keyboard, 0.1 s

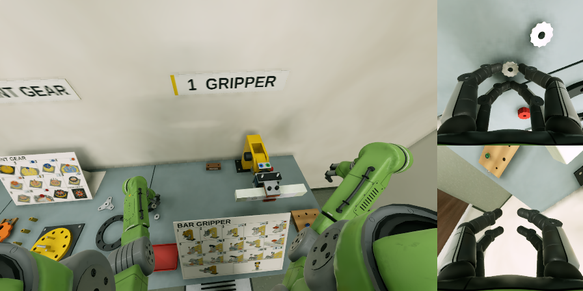R 489 546 287, 24 94 24, -71 0 71, 24, tips 19 -20 147, 18 20 147, -18 20 147, -18 -20 146. L -380 853 296, -6 100 3, -41 0 -91, 23, tips 18 20 146, 18 -20 146, -18 -4 147, -18 6 146. Base. Camera 1611, 0 76 66, 100 0 0

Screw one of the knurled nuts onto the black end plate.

L> r3 x15
